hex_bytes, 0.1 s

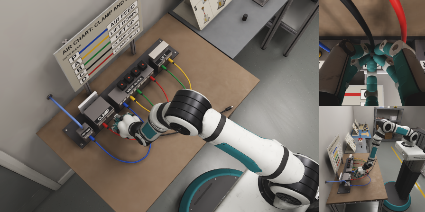R -171 1355 477, -51 74 45, -84 -55 -4, 8, tips 0 -14 146, 15 -2 146, 6 8 145, -7 10 145, -9 -4 144. Base. Camera 2264, 0 93 38, 100 0 0

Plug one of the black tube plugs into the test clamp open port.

7F581381F800800800FFF800800800800800800800800800800800800800800800800800800
